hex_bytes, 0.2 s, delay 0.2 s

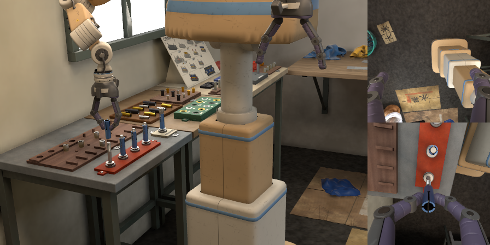R -261 502 1573, 0 100 0, 93 0 -38, 12, tips 0 -15 145, 0 14 146. L 232 226 1147, 0 100 0, -84 0 54, 126, tips 0 75 146, 0 -74 147. Base. Camera 641, -1 30 95, 100 3 0

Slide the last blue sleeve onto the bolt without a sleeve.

8017F982E800800800FFF800800800800800800800800800800800800000800800800800800800800800800
